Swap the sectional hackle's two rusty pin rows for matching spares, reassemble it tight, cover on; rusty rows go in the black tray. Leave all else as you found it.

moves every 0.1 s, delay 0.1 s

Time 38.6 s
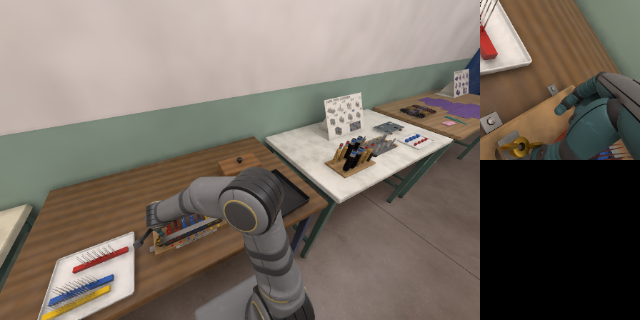C538 R419652330500600500427501568029t510509604i513564605m505537562e501561292 E474538

R486499484t501508500
R492499480t503507500
R501499478t505506500
R509500479t507503500
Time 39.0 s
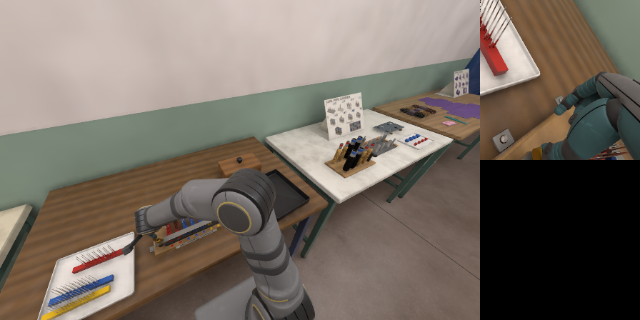C538 R416652324500600500427500568019t508518604i513564605m505537562e500561291 E474538

R517500485t507500501
R522500492t506496501
R523500503t504494501
R519500510t501493501
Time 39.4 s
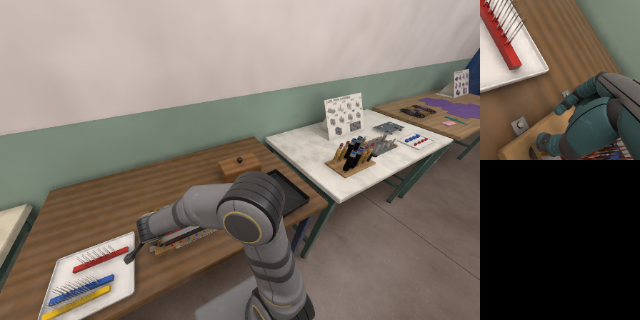C538 R422652321500600500427500568017t517520604i513564605m505537562e503558286 E474538

R513500515t499493501
R507500517t497494500
R502500516t495496500
R499500513t494498500
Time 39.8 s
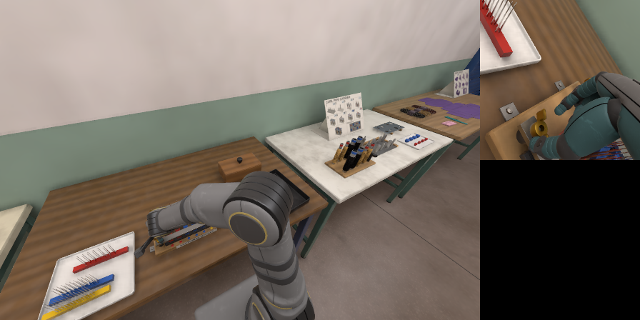C538 R425652325500600500427500569025t518512605i513564605m505537562e505558287 E474538

R498499509t493500500
Rt494502499
Rt498503499
Rt501503500
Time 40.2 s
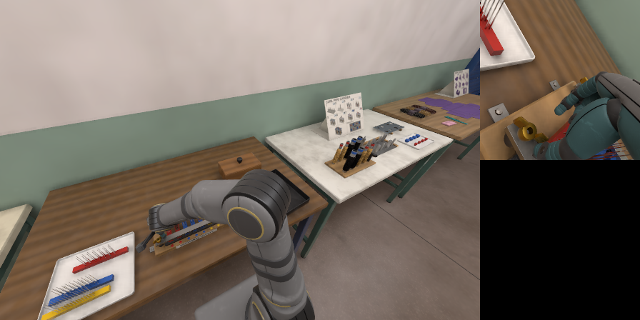C538 R424652327500600500427500568025t511513604i513564605m505537562e504559288 E474538

hold
hold
hold
hold
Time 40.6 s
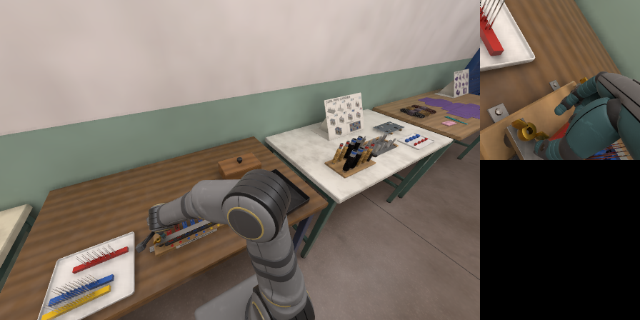C538 R424652327500600500427500568023t512515605i513564605m505537562e504559288 E474538

R504501496t500503500i500498500
R507501492t500504500i500497500
R505501485t501513498i501487498m500500498
R501500482t500502500i500498500m501500500
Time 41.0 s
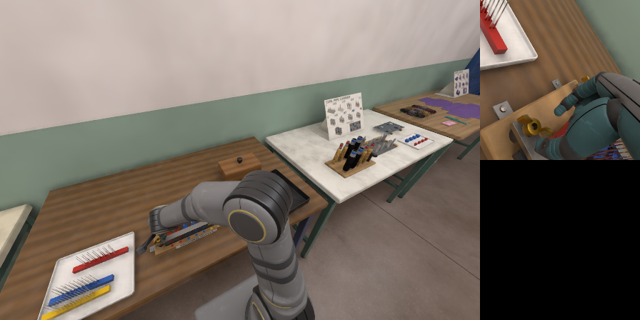C538 R425652325500600500427500568016t513519604i513559605m505537562e505558286 E474538

R499500485t501512497i501489497m500500499
Rt499496501i499505501m500500501
Rt500495501
hold
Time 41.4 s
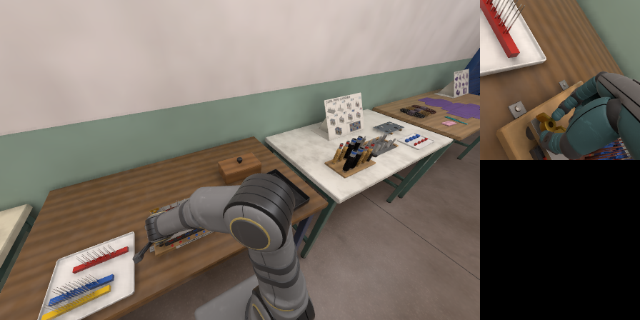C538 R425652321500600500427500568013t513522604i513558605m505536562e505558284 E474538

hold
Rt500507500i500495500
Ri500495500
Ri500495500
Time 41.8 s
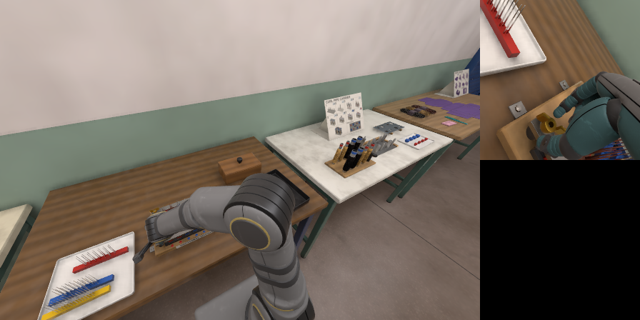C538 R425652321500600500427500568011t513523605i513557605m505537562e505558284 E474538

Rt500506500i500495500
Rt500505500i500495500
Rt500500499i501494500
R500500501t500499499i501494500
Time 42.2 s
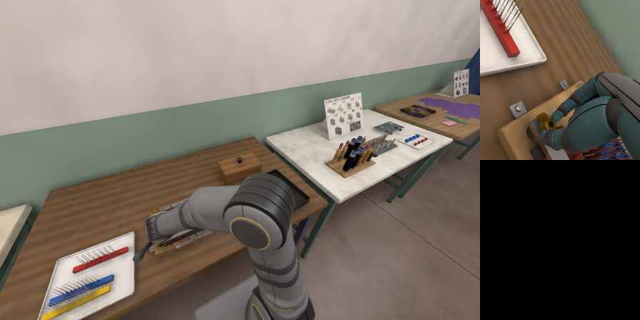C538 R425652321500600500427500568005t513527605i513552606m505537562e505558284 E474538

Rt500504499i500497499
Rt501511498i501495498m500500499
Rt501516496i501491496m500500497
R500498500t502516495i502489496
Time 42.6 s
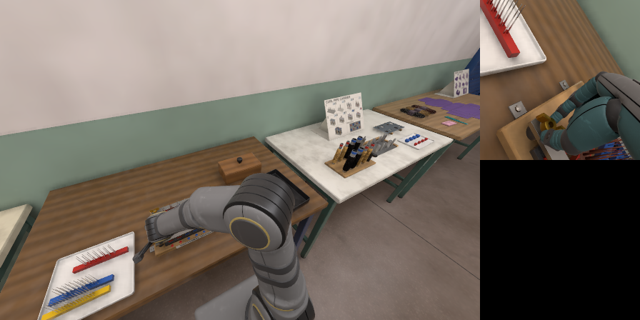C538 R425652321500600500427500568003t512528605i513550605m505537561e505558284 E474538

R500494500m500500497
R497490503t503513496i502489496m500500497
R493489508500502500500
R488493517500504500500t502507498i501493498m500500497
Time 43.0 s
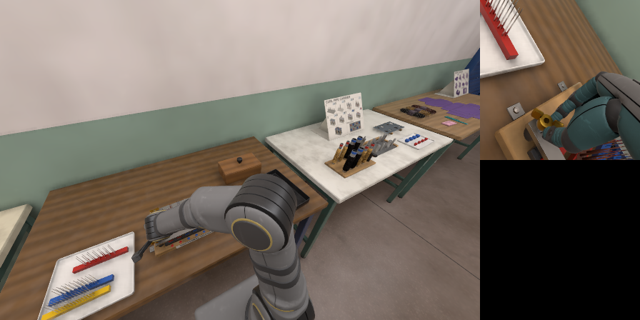C538 R424650322500600500427500569000t513534603i514546604m505537557e505557284 E474538

R482501526500507500500t500501500i500499500e486511525
R481511526500507500500m500500498
R487520518
R494523508t500503499i500497499
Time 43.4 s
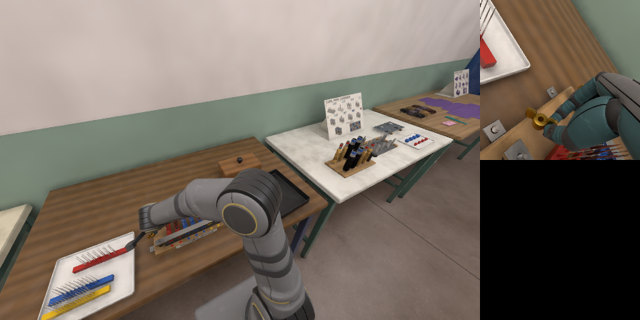C538 R419653329501600499433501574000t513533604i514547604m505537555e500561292 E474538

R499521502
R500515501
R501508500
hold
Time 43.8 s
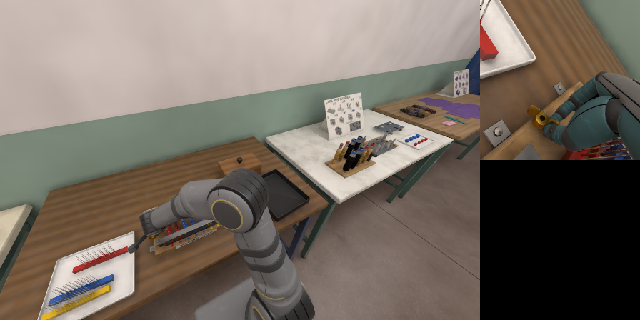C538 R418659330500600500433501574000t512533604i514547604m505537555e497563294 E474538

R501500500
hold
hold
R501483501t500501500i500499500
R502468499t500501500i500500501
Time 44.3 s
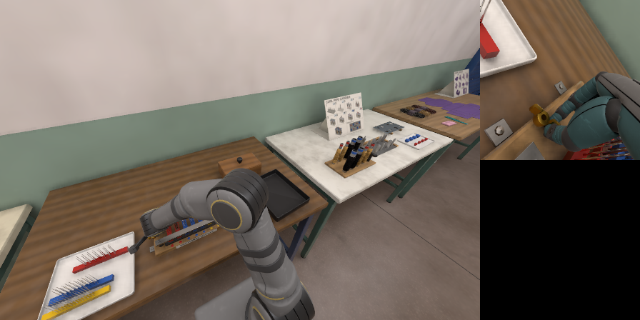C538 R418659330500600500433500574000t512533604i514547604m505537555e497563294 E474538

R509461491500497501500t500499500i500501500
R516469481500495500500t500498500i500501500
R520482476500493500500t500497500i500502499
R518493477500494500500t500497500i499503500
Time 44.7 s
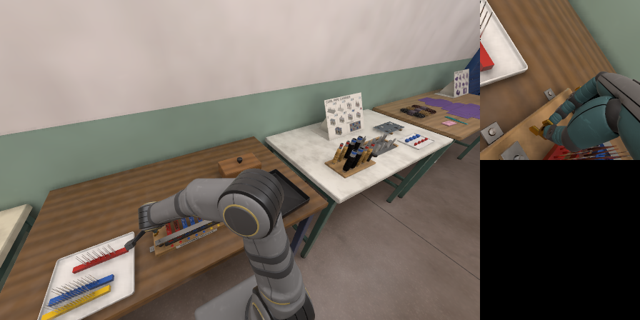C538 R421647326500600500430500572000t512532604i514548605m505537555e505558286 E474538

R512499486t500490500i499510500m500500502
Rt500486501i499514501
R502500499t501487501m500498504
Rm500498504
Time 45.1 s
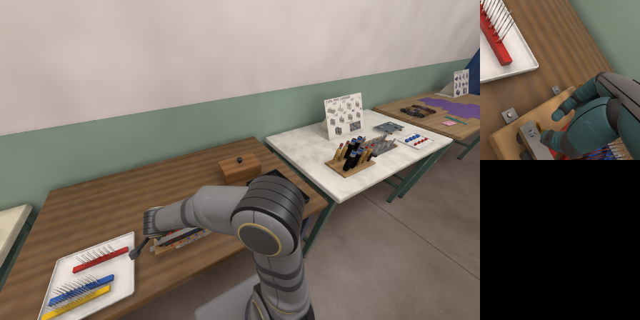C538 R425646321500600500427500569014t512521604i513559605m505537557e508557282 E474538

Rm500500505
Rt500498500i500501500
hold
R500502500500504500500t500505500i501497500
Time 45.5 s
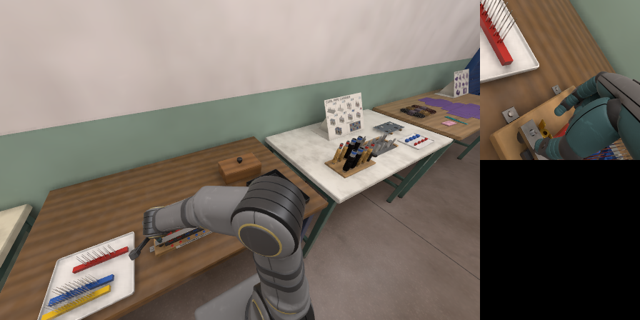C538 R425646321500600500427500569021t513515605i512563605m505536562e508557282 E474538

R499505499500511500500t500510499i501493499m500500499
R497507499500518500500t500502500i500498500m500501500
R496508499500522500500t500499500i500499500m500500501
R496510499500521500500
